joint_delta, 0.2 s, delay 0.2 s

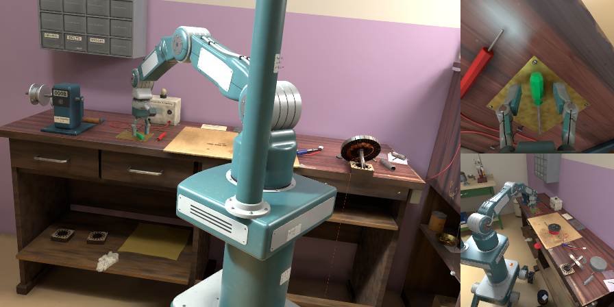R joints 13 68 52 0 60 -3, 683 -156 25, 0 0 -100, 18 98 0, 38. Base. Camera -470 740 435, 60 -74 -31, -76 -65 9

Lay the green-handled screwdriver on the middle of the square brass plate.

R501384607500510499515 B500500500
